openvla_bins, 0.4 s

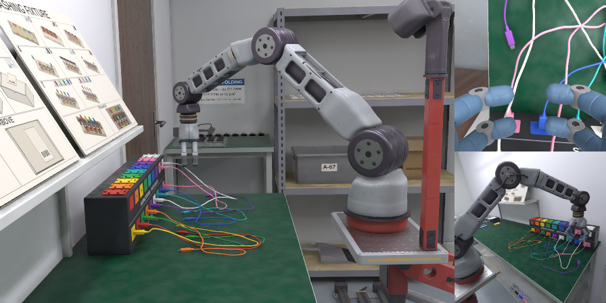R -129 49 1819, 1 99 16, 9 16 -98, 29, tips 18 -23 130, 18 22 131, -18 22 131, -18 -23 130. Base. Camera 476, -2 -99 -17

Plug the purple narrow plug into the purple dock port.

179 147 161 127 86 121 59 128 128 128 128 128 128 128 128 128 128 128 128 128 128 128
